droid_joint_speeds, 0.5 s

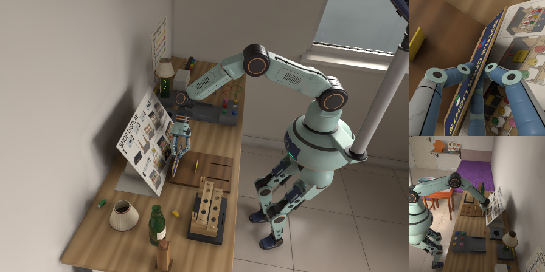R joints 14 58 71 55 53 -29, 642 2 71, 23 60 -77, 93 -37 -1, 0, tips 0 -10 146, 4 4 146, -6 4 146. Torso joints 291. Base. Camera 793 869 971, -22 -72 -66, -97 22 9

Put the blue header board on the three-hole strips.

[0.00, -0.08, 0.03, -0.03, 0.03, 0.05, 0.87, 0.000, 0.000, 0.000, 0.000, 0.000, 0.000, 0.000, 0.000, 0.000, 0.000, 0.000, 0.000, 0.000]
